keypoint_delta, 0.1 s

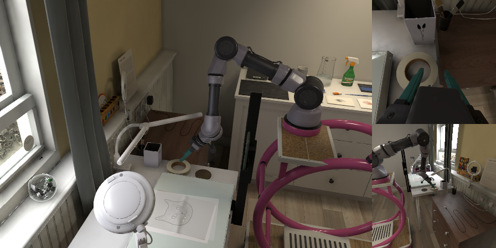R 20 1056 1469, -53 82 21, 38 0 93, 53. Camera 1173, 1 50 86, 100 -3 0

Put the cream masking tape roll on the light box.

R495522504501501500501500500
